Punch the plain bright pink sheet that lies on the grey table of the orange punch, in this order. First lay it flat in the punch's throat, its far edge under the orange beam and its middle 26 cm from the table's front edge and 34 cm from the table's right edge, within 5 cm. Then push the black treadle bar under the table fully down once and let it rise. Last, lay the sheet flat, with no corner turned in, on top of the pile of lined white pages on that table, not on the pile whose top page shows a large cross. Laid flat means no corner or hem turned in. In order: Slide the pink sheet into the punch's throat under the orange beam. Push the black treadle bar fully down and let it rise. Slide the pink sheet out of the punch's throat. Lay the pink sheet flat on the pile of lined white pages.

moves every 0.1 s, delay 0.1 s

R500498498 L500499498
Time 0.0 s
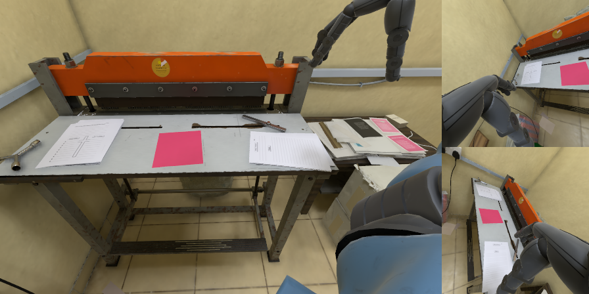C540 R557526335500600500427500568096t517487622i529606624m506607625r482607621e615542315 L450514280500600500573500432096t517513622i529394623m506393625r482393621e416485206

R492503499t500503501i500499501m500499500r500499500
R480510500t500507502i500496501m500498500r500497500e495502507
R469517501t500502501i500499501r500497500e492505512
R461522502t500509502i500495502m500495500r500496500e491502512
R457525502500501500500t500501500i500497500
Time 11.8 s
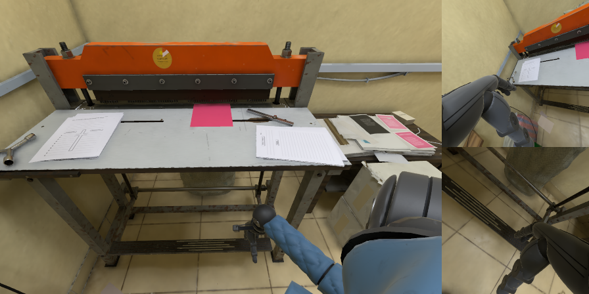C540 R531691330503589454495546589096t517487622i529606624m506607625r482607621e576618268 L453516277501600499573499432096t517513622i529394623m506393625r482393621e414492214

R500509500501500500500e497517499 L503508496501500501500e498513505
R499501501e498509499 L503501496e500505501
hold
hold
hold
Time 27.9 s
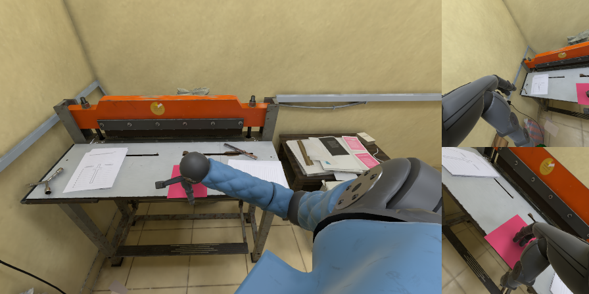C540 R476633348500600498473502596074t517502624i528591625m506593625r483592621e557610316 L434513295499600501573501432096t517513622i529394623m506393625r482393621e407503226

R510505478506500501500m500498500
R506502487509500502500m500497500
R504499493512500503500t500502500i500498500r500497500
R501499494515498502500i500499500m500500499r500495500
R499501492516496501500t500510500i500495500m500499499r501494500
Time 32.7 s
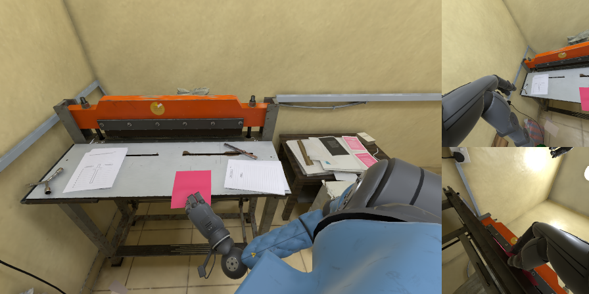C540 R477637342463539584453414519000t516537625i524551625m506551626r487550621e576606312 L434513295499600501573501432096t517513622i529394623m506393625r482393621e407503226

hold
R501497499
R501490500501500501500m500497499
R502481501502499502500
R505473503503499502500
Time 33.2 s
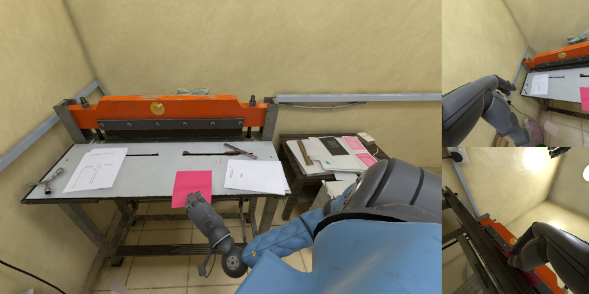C540 R477634342462538585454413518000t516537625i524550625m506550625r487548621e577606313 L434513295499600501573501432096t517513622i529394623m506393625r482393621e407503226

R510467504504499502500
R518465506505499502500
R525467508504499502500
R532471509503500502500
R538477510503501502500
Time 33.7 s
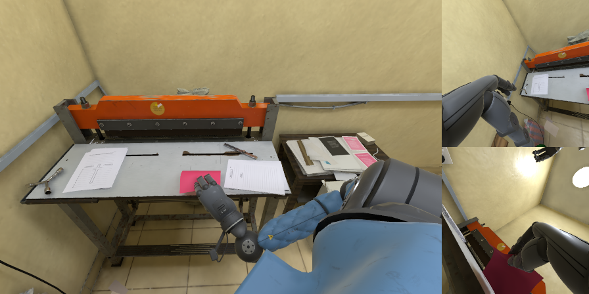C540 R486617346459531586457410512000t516537625i524550625m506550625r487548621e586596319 L434513295499600501573501432096t517513622i529394623m506393625r482393621e407503226

R542484512
R544490513501501501500
R545494513501502500500
R546496513501502500500
R547498514501502500500
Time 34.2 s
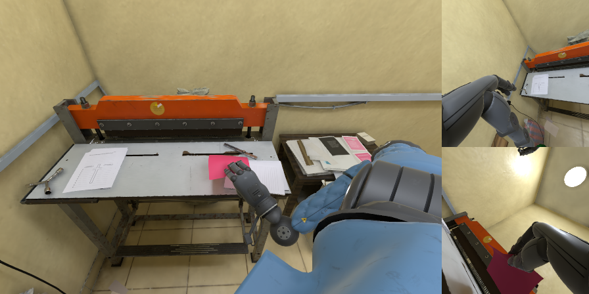C540 R513611354460528587459410510000t516537625i524550625m506550625r487548621e599569327 L434513295499600501573501432096t517513622i529394623m506393625r482393621e407503226

R546499514500503500500
R540499512
R532499509501502500500
R519499504
hold
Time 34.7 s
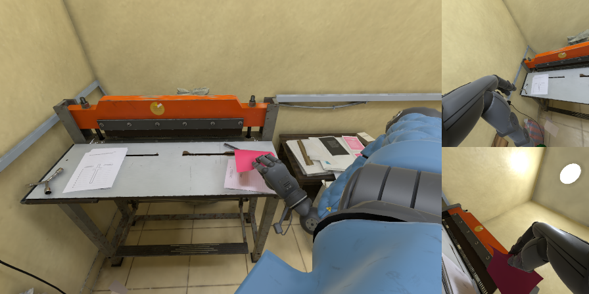C540 R531610360462528588459409511000t516537625i524550625m506550625r487548621e600556330 L434513295499600501573501432096t517513622i529394623m506393625r482393621e407503226

hold
hold
hold
hold
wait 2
R500506497499501500500
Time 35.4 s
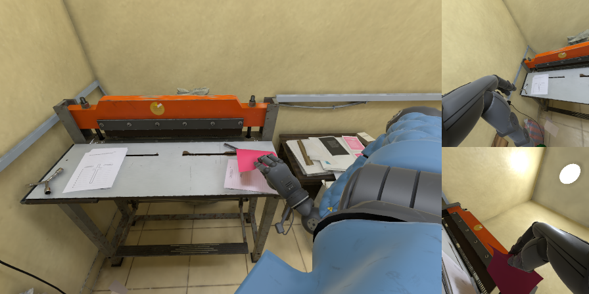C540 R532611360463528589459409511000t516537625i524550625m506550625r487548621e600555330 L434513295499600501573501432096t517513622i529394623m506393625r482393621e407503226

R500513495497501499500
R500519493496501498500
R500523491496501497500
R500524491496502497500
R500522492496502498500
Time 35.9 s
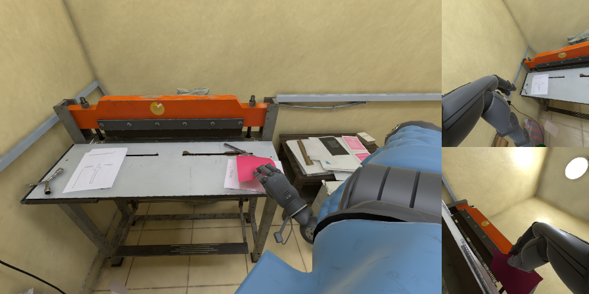C540 R532622357467535588456412518000t516537625i524550625m506550625r487548621e602564326 L434513295499600501573501432096t517513622i529394623m506393625r482393621e407503226

R500517493497501499500
R500511495498500499500t501509498e498507499
R500504497499500499500t501506498i500499499m500501499r500503500
R500500499t500500499i501505500m500506499r499508500
Rt500497499i501510501m500509499r499509500
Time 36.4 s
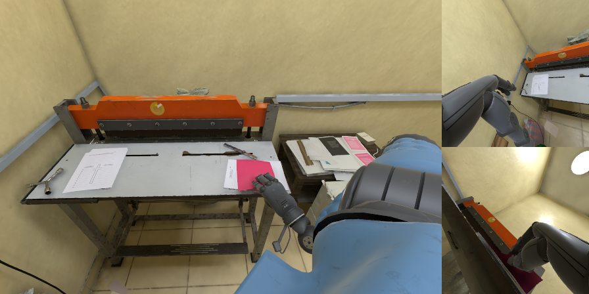C540 R532629355468538587455413522000t516536624i524550625m506552625r487551621e601569325 L434513295499600501573501432096t517513622i529394623m506393625r482393621e407503226

Rt501496499i501513501m500509500r499508500
Rm500505500r499507500
Rt500498500i501508499
Ri500501499r500502500
R500498499499500500500t500498500i500500499m500502500r500502500
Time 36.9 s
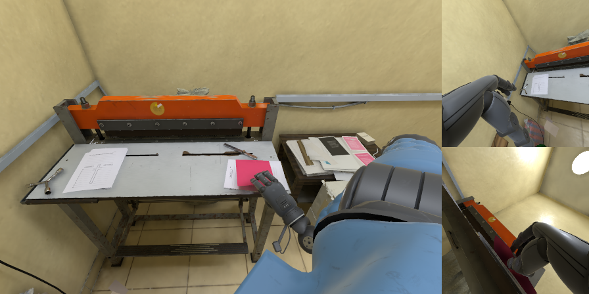C540 R532629355468538587455413522013t517533624i525563626m506560624r486561621e601569325 L434513295499600501573501432096t517513622i529394623m506393625r482393621e407503226

R500496500494499499500i500500499r500502500
R500495502488498498500t500498500i500502500m500503500r500503500
R499495502486497498500t500497500i500503500m500503500r500503500
R498495502486497497500i500503500m500503500r500503500
R498495501486497497500t500496500i500504500m500504500r500504500
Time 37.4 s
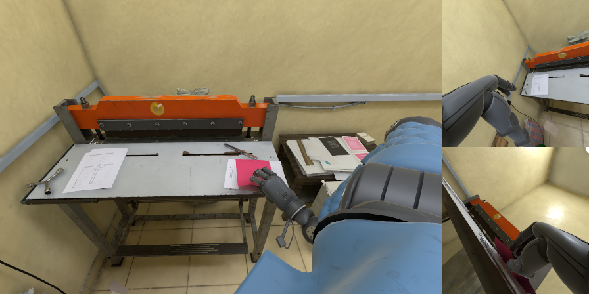C540 R531628357467556576450421537019t517529624i525564625m506565624r486565621e600557330 L434513295499600501573501432096t517513622i529394623m506393625r482393621e407503226

R499495501485497497500i500502500m500502500r500502500
R499496500486496496500t500496500i500504500m500504500r500504500
R499496499486496495500i500502500m500502500r500502500
R499496498486496495500t500496500i500504500m500504500r500504500
R499496497486495495500t500498500i500502500m500502500r500502500
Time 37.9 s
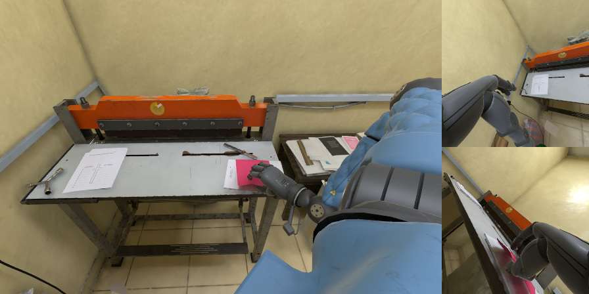C540 R531627356468576557443437552028t517525623i525569625m506569624r485569621e598543333 L434513295499600501573501432096t517513622i529394623m506393625r482393621e407503226

R499497496486495495500t500495500i500505500m500505500r500505500
R500498493487495495500t500498500i500502500m500502500r500502500
R504497485493495496500t500497500i500503500m500503500r500503500
R508497477498496498500t500498500i500502500m500502500r500502500
R511497473500494500500t500497500i500502500m500502500r500502500
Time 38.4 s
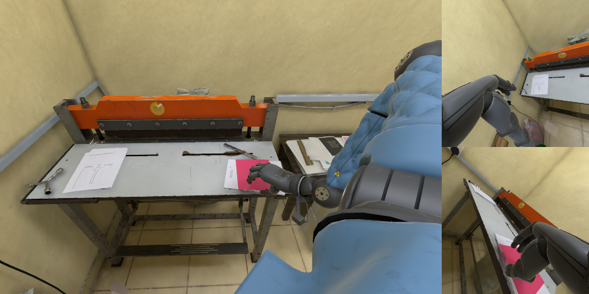C540 R532627351471588537433453557037t517520623i526573625m506574624r485574621e593528335 L434513295499600501573501432096t517513622i529394623m506393625r482393621e407503226

R514496471500492500500i500502500m500502500r500502500
R515495471500491500500t500497500i500502500m500502500r500502500
R515495472500491500500i500502500m500502500r500502500
R515496472500490500500t500497500i500502500m500502500r500502500
R515495473500489500500i500502500m500502500r500502500
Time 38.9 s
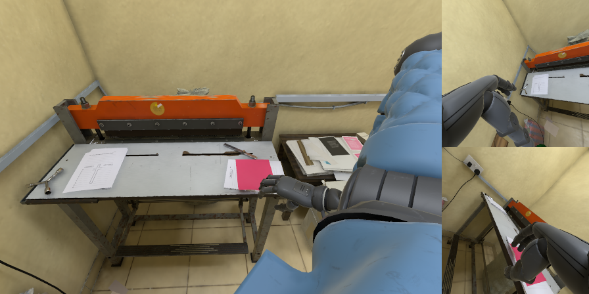C540 R540625334464588531423453544044t516516623i526577625m506577624r485577621e591525336 L434513295499600501573501432096t517513622i529394623m506393625r482393621e407503226

R513496478500491500500t500498500i500502500m500502500r500502500
R510497484500493500500
R505498491
hold
hold
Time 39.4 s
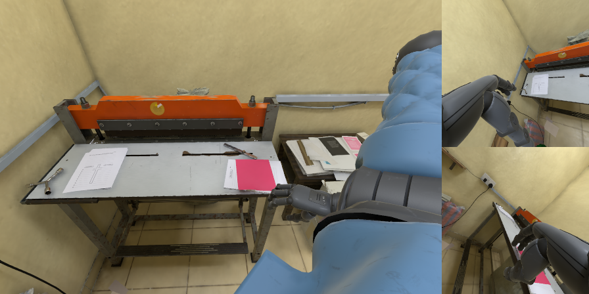C540 R544624327461588527419453536048t516515623i526579625m506579624r485579621e590524336 L434513295499600501573501432096t517513622i529394623m506393625r482393621e407503226

R500498499
hold
hold
hold
hold
hold
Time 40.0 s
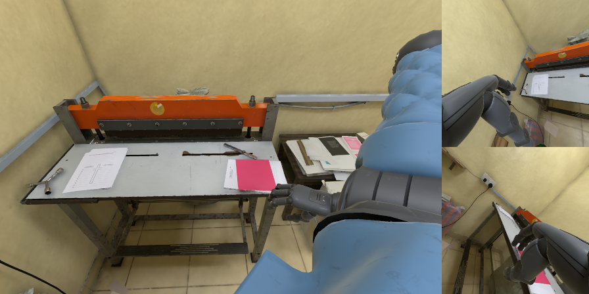C540 R545624327461588527419453536048t516515623i526579625m506579624r485579621e590524336 L434513295499600501573501432096t517513622i529394623m506393625r482393621e407503226

hold
hold
hold
hold
hold
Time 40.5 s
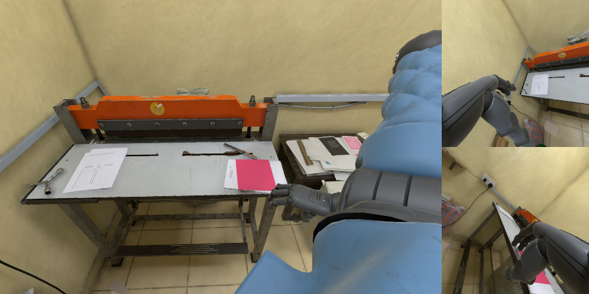C540 R545624327461588527419453536048t516515623i526579625m506579624r485579621e590524336 L434513295499600501573501432096t517513622i529394623m506393625r482393621e407503226

done
